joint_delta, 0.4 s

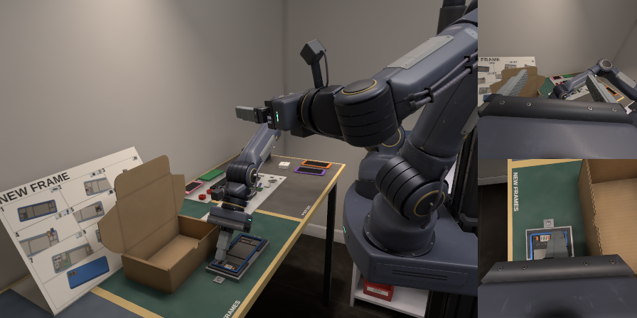R joints -11 78 41 77 115 -31 -2, 494 241 43, 14 58 -81, 97 -25 -1, 0. L joints 28 -15 -20 111 67 88 75, 349 315 448, 69 -72 -7, -71 -70 10, 110. Torso joints 555. Camera 243 918 549, 26 -91 -32, -97 -26 -4

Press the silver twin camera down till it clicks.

R500506495499496507502500
